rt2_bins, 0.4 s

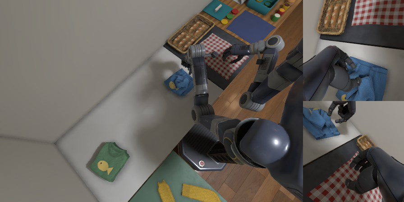R 311 -301 118, 13 5 -99, 93 35 14, 32, tips 15 24 124, 21 70 125, 4 70 125, -13 71 122, -28 73 109. L 449 -93 100, -23 23 -95, -66 68 32, 14, tips 15 -26 125, 15 -67 125, 6 -43 74, -10 -40 66, -21 -39 59. Base. Camera 247 420 930, 27 -23 -94, -72 -69 -4

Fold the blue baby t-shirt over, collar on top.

0 128 128 128 128 128 128 170 128 128 128 128 128 128 128 128 128 128 128 128 128 128 128 127 138 126 120 120 180 218 128 128 128 128 128 128 128 128 128 128 128 128 128 128 128 128 128 128
